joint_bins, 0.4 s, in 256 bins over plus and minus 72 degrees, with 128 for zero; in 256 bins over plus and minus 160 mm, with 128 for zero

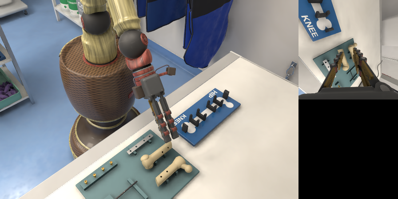R joints 38 12 3 118 45 9 44, 571 -377 94, 58 -31 -76, 62 -44 65, 36. Torso joints 38. Base. Camera 757 -825 730, -34 61 -72, 88 48 0

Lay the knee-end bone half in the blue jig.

138 142 120 109 112 170 134 69 128 128 128 128
